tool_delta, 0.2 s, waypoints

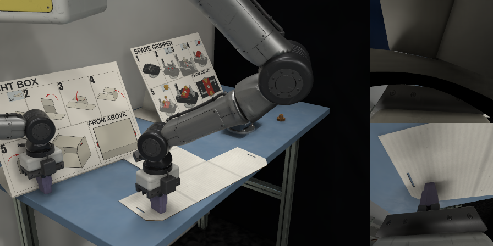R -65 570 859, 0 100 0, 73 0 68, 0. L -370 571 948, -2 100 0, 74 2 68, 0. Base. Camera 584, 0 38 93, 100 0 0

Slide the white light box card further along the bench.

R489504518498496501500 L516493502502504499501 B500500500
